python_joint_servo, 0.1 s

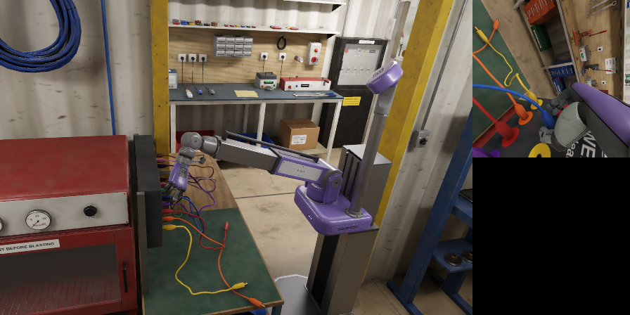R joints -9 111 277 22 -80 -91, 840 187 393, 51 -18 -84, 1 98 -21, 33, tips 15 23 122, 23 71 123, 6 71 123, -8 30 74, -17 31 65. Torso joints 703. Base. Camera 967 1343 1157, -28 -85 -45, -96 28 8
arm.servo_j([-0.164, 1.935, 0.277, 0.382, -1.401, -1.595])
arm.gripper.move(0.033)
arm.move_thumb(0.015, 0.023, 0.122)
arm.move_index(0.023, 0.071, 0.123)
arm.move_middle(0.006, 0.071, 0.123)
arm.move_ring(-0.008, 0.030, 0.074)
arm.move_little(-0.017, 0.031, 0.065)
torso.move(0.703)
base.move(0.000, 0.000, 0.000)

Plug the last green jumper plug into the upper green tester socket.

arm.servo_j([-0.159, 1.970, 0.262, 0.375, -1.416, -1.554])
arm.gripper.move(0.025)
arm.move_thumb(0.015, 0.029, 0.122)
arm.move_index(0.023, 0.067, 0.123)
arm.move_middle(0.006, 0.067, 0.123)
arm.move_ring(-0.008, 0.031, 0.078)
arm.move_little(-0.017, 0.032, 0.071)
